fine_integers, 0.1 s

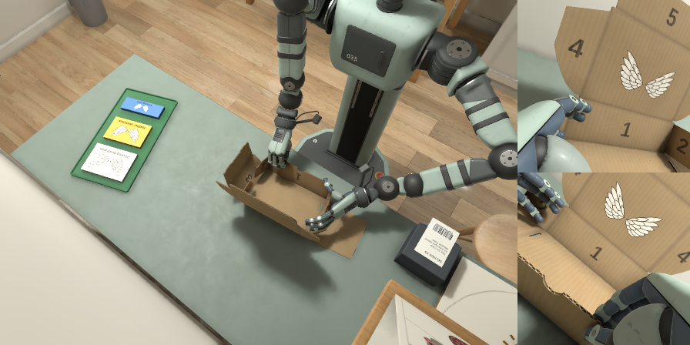R 460 -52 901, 14 25 -96, 98 7 16, 0, tips 13 37 103, 17 46 104, 4 47 105, -11 48 101. L 520 88 918, 16 -95 -28, -98 -18 5, 81, tips 14 30 91, 18 -108 92, 3 -109 93, -31 -109 86. Base. Camera 952 234 1878, -38 -30 -88, -58 82 -3
45991,-5196,90058,-20575,-22469,-4339,0,1269,3655,10328,1667,4576,10396,384,4670,10468,-1079,4765,10120,52044,8775,91817,15818,-12651,11317,8060,1412,3026,9066,1809,-10814,9152,328,-10860,9297,-3084,-10917,8640,0,0,0

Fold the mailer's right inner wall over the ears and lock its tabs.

46523,-5253,89883,-20522,-22045,-3689,0,1753,6764,8326,1632,2827,9449,410,3359,9751,-972,4534,10035,51835,8698,92042,15811,-12344,11123,8060,1237,2999,9037,1800,-10793,9197,329,-10867,9287,-1584,-10917,8940,12,2,-1
